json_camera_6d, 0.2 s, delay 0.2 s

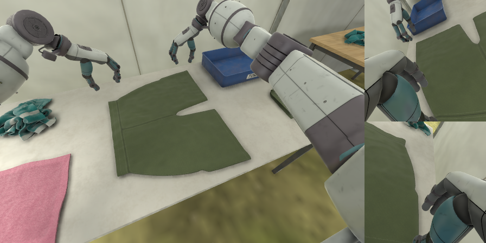R 5 -345 825, 0 62 79, -99 8 -7, 55, tips 22 21 153, 30 96 154, 6 98 154. L -321 -166 622, 0 62 78, -76 51 -41, 67, tips 21 -15 154, 30 -102 155, 6 -102 155. Base. Head -20 52. Camera 535, 0 -62 -78
{"right": {"position": [0.005, -0.345, 0.825], "rotation": [0.106, 0.782, -0.614, -0.994, 0.084, -0.065], "gripper": 0.055, "thumb": [0.022, 0.021, 0.153], "index": [0.030, 0.096, 0.154], "middle": [0.006, 0.098, 0.154]}, "left": {"position": [-0.321, -0.166, 0.622], "rotation": [0.654, 0.594, -0.469, -0.757, 0.513, -0.406], "gripper": 0.067, "thumb": [0.021, -0.015, 0.154], "index": [0.030, -0.102, 0.155], "middle": [0.006, -0.102, 0.155]}, "base": [0.000, 0.000, 0.000], "head": [-0.350, 0.901]}

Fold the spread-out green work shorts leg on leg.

{"right": {"position": [-0.001, -0.339, 0.850], "rotation": [0.106, 0.784, -0.612, -0.994, 0.084, -0.063], "gripper": 0.041, "thumb": [0.022, 0.033, 0.151], "index": [0.030, 0.086, 0.153], "middle": [0.006, 0.091, 0.153]}, "left": {"position": [-0.333, -0.152, 0.663], "rotation": [0.526, 0.667, -0.528, -0.851, 0.414, -0.324], "gripper": 0.055, "thumb": [0.021, -0.020, 0.154], "index": [0.030, -0.094, 0.155], "middle": [0.006, -0.094, 0.155]}, "base": [0.000, 0.000, 0.000], "head": [-0.351, 0.901]}
